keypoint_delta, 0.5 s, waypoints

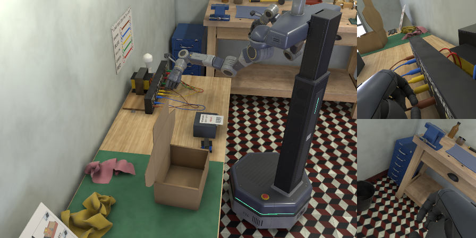R 475 893 2213, -22 98 -3, -13 0 99, 9, tips 18 30 107, 18 64 108, 6 43 74, -10 40 66, -22 40 59. L -88 1060 1813, -44 88 -19, 11 26 96, 0, tips 17 -39 105, 19 -54 106, 6 -44 64, -10 -41 57, -22 -41 52. Base. Camera 1089, -1 57 82, 100 1 0

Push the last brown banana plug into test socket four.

R494501502502501494501501503t500499500i500500500m500500500r500500500l501500500 L500499497498499504497499504t502496497i501505497m500499503r500499502l500500500 B500500500
